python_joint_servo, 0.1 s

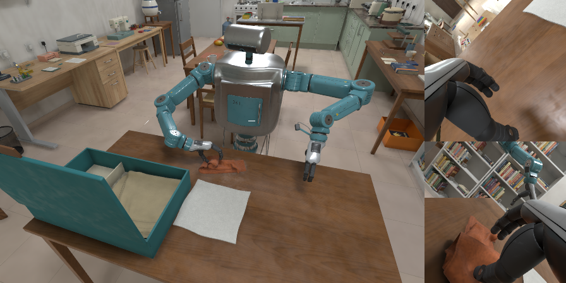R joints 73 38 -72 81 132 -63 -82, 498 -72 846, -10 46 -88, -19 86 47, 58, tips 15 11 124, 21 83 125, 4 83 125. L joints 119 75 -112 117 62 -56 52, 529 347 902, 0 0 -100, -100 0 0, 64, tips 15 -7 124, 21 -86 125, 4 -86 126. Torso joints 217. Base. Camera 1305 206 1592, -75 -26 -60, -31 95 -2
right.servo_j([1.281, 0.665, -1.257, 1.409, 2.305, -1.103, -1.425])
right.gripper.move(0.058)
right.move_thumb(0.015, 0.011, 0.124)
right.move_index(0.021, 0.083, 0.125)
right.move_middle(0.004, 0.083, 0.125)
left.servo_j([2.070, 1.303, -1.961, 2.045, 1.088, -0.986, 0.907])
left.gripper.move(0.064)
left.move_thumb(0.015, -0.007, 0.124)
left.move_index(0.021, -0.086, 0.125)
left.move_middle(0.004, -0.086, 0.126)
torso.move(0.217)
base.move(0.000, 0.000, 0.000)

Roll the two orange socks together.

right.servo_j([1.289, 0.666, -1.272, 1.406, 2.315, -1.097, -1.433])
right.gripper.move(0.057)
right.move_thumb(0.015, 0.012, 0.124)
right.move_index(0.021, 0.082, 0.125)
